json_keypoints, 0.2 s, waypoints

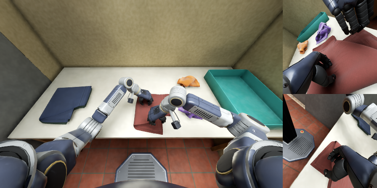R 322 -99 80, -1 -30 -95, 0 95 -30, 34, tips 15 22 124, 21 71 125, 4 71 125, -12 72 121, -28 73 109. L 487 -32 22, 0 -2 -100, 0 100 -2, 30, tips 16 -25 124, 21 -71 125, 4 -70 125, -13 -65 122, -28 -67 109. Base. Head 0 52. Camera 109 -1 620, 62 0 -79, 0 -100 0
{"right": {"points": [322.6, -63.2, 194.7, 322.0, -124.9, 88.3, 321.8, -73.5, 72.1], "thumb": [15.1, 22.4, 124.0], "index": [21.2, 71.0, 125.0], "middle": [4.1, 71.4, 124.9], "ring": [-12.2, 71.5, 121.5], "little": [-27.7, 73.0, 108.9]}, "left": {"points": [486.3, -28.8, 142.3, 486.5, -6.7, 21.8, 486.6, -56.7, 23.0], "thumb": [15.7, -25.3, 124.0], "index": [20.7, -70.8, 125.0], "middle": [3.9, -69.9, 125.5], "ring": [-12.9, -65.3, 121.9], "little": [-27.8, -66.9, 108.8]}, "base": [0.0, 0.0, 0.000], "head": [-0.001, 0.902]}

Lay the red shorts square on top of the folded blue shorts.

{"right": {"points": [330.6, -54.0, 197.5, 330.1, -115.5, 91.0, 330.0, -64.3, 75.0], "thumb": [15.2, 22.4, 124.1], "index": [21.2, 71.1, 125.5], "middle": [4.1, 71.5, 124.8], "little": [-27.7, 73.1, 108.9]}, "left": {"points": [486.5, -28.2, 140.2, 486.6, -5.4, 19.7, 486.7, -55.9, 20.8], "thumb": [15.5, -24.3, 124.2], "index": [20.7, -69.4, 124.8], "middle": [3.8, -69.4, 125.6], "ring": [-12.9, -66.0, 122.0], "little": [-27.7, -67.1, 108.8]}}
